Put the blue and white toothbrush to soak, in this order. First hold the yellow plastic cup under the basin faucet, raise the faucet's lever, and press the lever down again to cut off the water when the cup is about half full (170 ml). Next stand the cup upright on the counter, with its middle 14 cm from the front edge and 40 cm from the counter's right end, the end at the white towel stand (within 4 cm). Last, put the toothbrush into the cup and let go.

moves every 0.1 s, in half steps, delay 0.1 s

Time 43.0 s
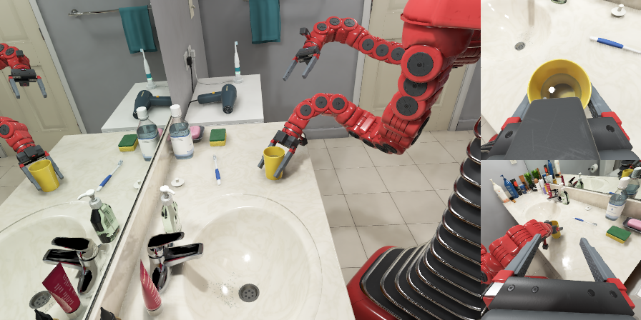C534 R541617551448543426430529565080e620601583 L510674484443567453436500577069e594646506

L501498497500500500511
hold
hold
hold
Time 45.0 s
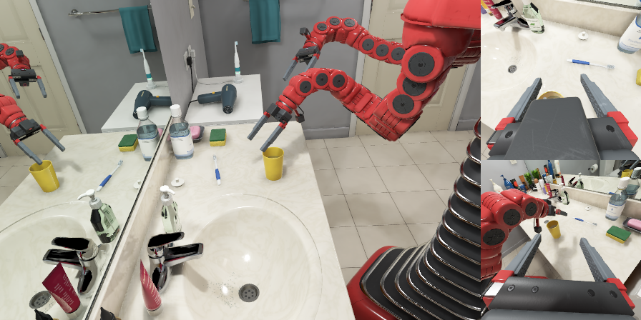C534 R541617551448543426430529565080e620601583 L497649490432567471461500592080e587625514

L395492510500552504500
L395492510501552504500e411500450
L397492509501552504500e402502443
L398492508501552504500
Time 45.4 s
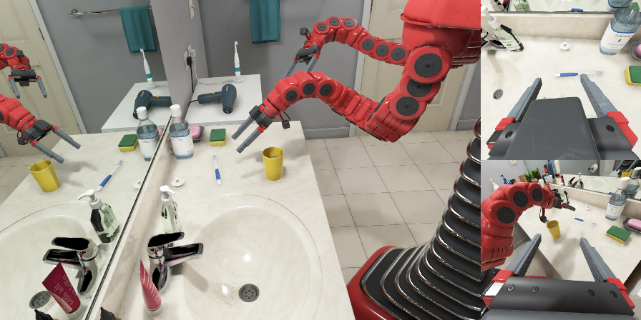C534 R541617551448543426430529565080e620601583 L478648492425566493491500600080e573624507

L398492508501552504500
L399490510501552504500e392502419
L407494509501554502495e390506407
L419498505501554502500
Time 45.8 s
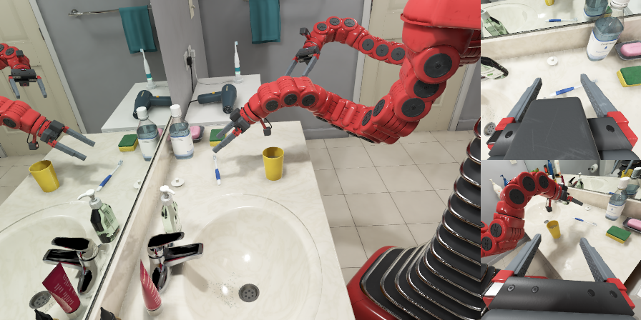C534 R541617551448543426430529566080e620601583 L462647494425565513518501598080e557624495

L441506497500554500500
L468512489500552500495
L494518483499552498500
L514524480499552496495
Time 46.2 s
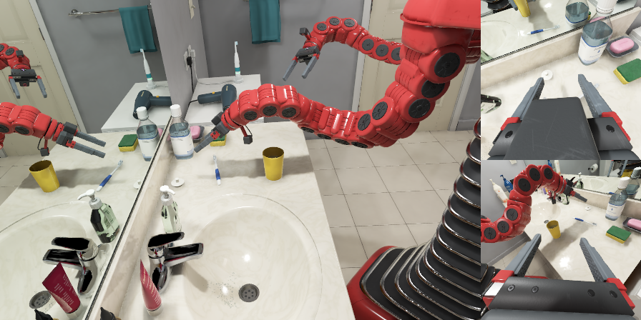C534 R541617551448543426430529566080e620601583 L454648493432565532544502590070e545625481

L523526476499552496500
L527526475499552496495
L529528476498552494500
L529526476496552495495
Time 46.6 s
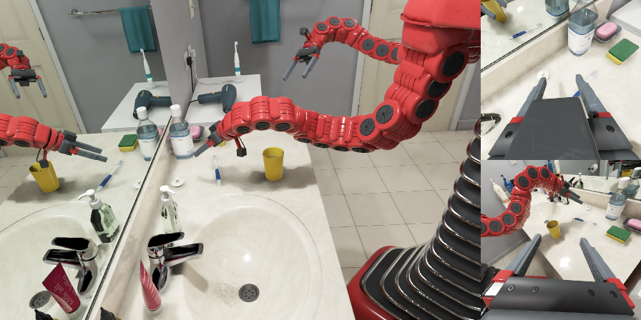C534 R541617551448543426430529565080e620601583 L457652490442567547564502577060e540626468

L531528475496552495500
L530526472497552497495
L532526473498552494500
L531524469496550495495
